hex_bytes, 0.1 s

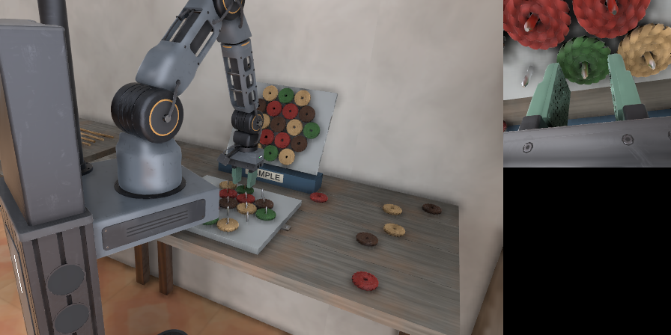R 5 466 1054, 0 100 0, -89 0 46, 38. Base. Camera 524, 2 37 93, 100 -6 0

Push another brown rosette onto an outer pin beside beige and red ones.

7F490379480080080045D800800800
